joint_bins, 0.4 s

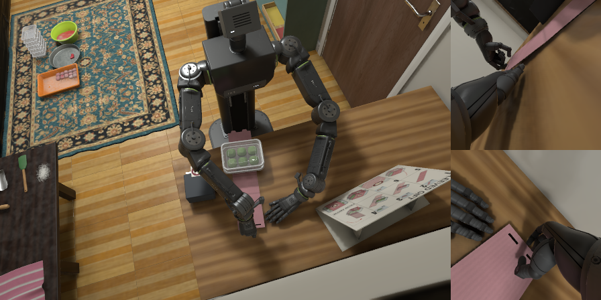R joints 92 18 -111 50 93 -58 34, 676 -149 825, -30 0 -96, 96 1 -30, 15, tips 14 20 91, 14 59 91, 5 37 63, -8 34 56, -17 33 50. L joints 71 17 -87 51 124 -40 -72, 645 5 771, 17 -23 -96, -21 94 -26, 25, tips 47 -87 62, 23 -121 81, 3 -129 86, -15 -122 82, -33 -103 71. Torso joints 633. Base. Camera 899 -194 2049, -43 3 -90, 26 96 -9

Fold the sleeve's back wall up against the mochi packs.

131 130 129 132 129 124 131 47 128 128 128 128 128 128 128 128 128 128 128 128 128 128 128 128 117 129 119 125 129 130 79 128 128 128 128 128 128 128 128 128 128 128 128 128 128 128 128 128 128 128
